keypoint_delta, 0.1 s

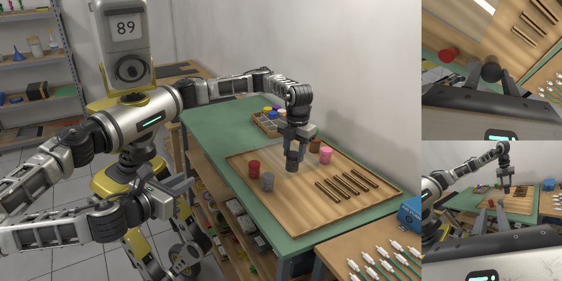R -82 437 553, 61 17 77, 79 0 -62, 21. L 244 549 805, 0 100 0, 66 0 -75, 43. Base. Camera 705, -2 51 86, 100 5 0

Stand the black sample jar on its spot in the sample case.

R500500500500500500500500500 L506501565490500498511500502 B500500500
